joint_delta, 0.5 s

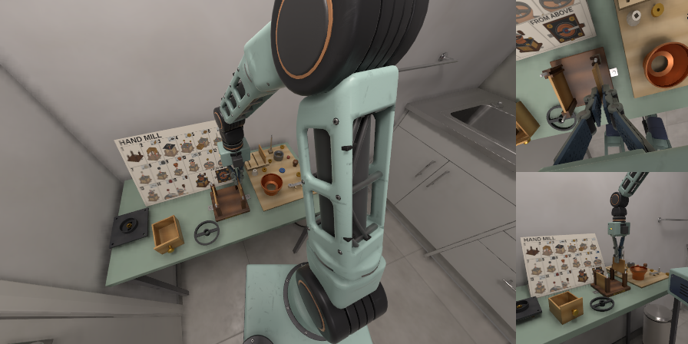R joints -21 22 9 114 -4 44 14, 409 215 147, 0 1 -100, 33 -94 -1, 5. Torso joints 379. Base. Camera -3 135 690, 64 0 -77, 0 -100 0

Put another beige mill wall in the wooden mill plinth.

R493544493516489441510495 B500500500
